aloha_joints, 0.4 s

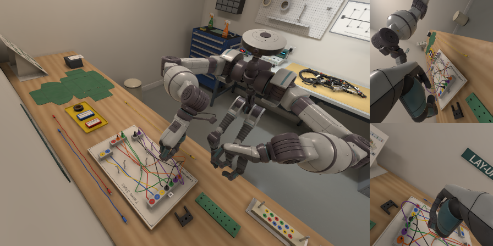R joints 129 18 -83 80 -121 81 -117, 905 71 217, 6 -1 -100, 100 0 6, 0, tips 25 56 133, 28 72 135, 9 56 79. L joints 119 61 -73 98 110 -52 -68, 824 253 223, 58 -9 -81, 0 99 -12, 10, tips 24 -36 133, 26 -80 135, 9 -54 93. Torso joints 357. Base. Camera 1208 352 777, -59 -45 -67, -68 72 11
[2.077, 1.068, -1.273, 1.708, 1.914, -0.912, -1.189, 0.09, 0.024, -0.036, 0.133, 0.026, -0.080, 0.135, 0.009, -0.054, 0.093, 2.248, 0.308, -1.451, 1.396, -2.116, 1.413, -2.049, 0.00, 0.025, 0.056, 0.133, 0.028, 0.072, 0.135, 0.009, 0.056, 0.079, 0.357, 0.000, 0.000, 0.000]

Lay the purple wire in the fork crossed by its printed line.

[2.064, 1.085, -1.260, 1.711, 1.927, -0.904, -1.211, 0.09, 0.024, -0.036, 0.133, 0.026, -0.080, 0.135, 0.009, -0.055, 0.092, 2.218, 0.271, -1.468, 1.354, -2.127, 1.390, -2.042, 0.00, 0.029, 0.076, 0.119, 0.031, 0.053, 0.123, 0.009, 0.056, 0.079, 0.357, 0.000, 0.000, 0.000]
